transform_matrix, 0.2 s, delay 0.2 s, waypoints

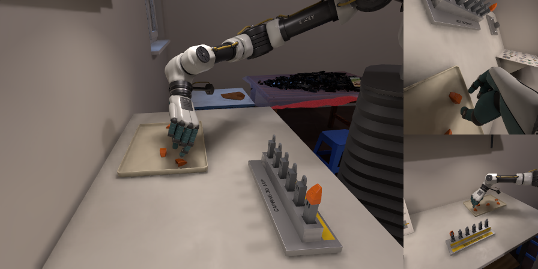R 454 -526 53, 34 -19 -92, 47 89 -1, 19, tips 15 23 124, 15 70 125, 7 44 74, -10 41 66, -22 39 60. Base. Camera 867 -147 366, -73 -53 -44, -57 82 -4
matrix: -0.816 0.465 0.345 0.454 0.425 0.885 -0.190 -0.526 -0.393 -0.008 -0.919 0.053; gripper: 0.019; thumb: 0.015 0.023 0.124; index: 0.015 0.070 0.125; middle: 0.007 0.044 0.074; ring: -0.010 0.041 0.066; little: -0.022 0.039 0.060
base: 0.000 0.000 0.000

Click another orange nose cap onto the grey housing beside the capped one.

matrix: -0.815 0.462 0.350 0.455 0.421 0.887 -0.190 -0.526 -0.398 -0.007 -0.917 0.051; gripper: 0.018; index: 0.015 0.069 0.125; middle: 0.007 0.043 0.073; little: -0.021 0.039 0.060
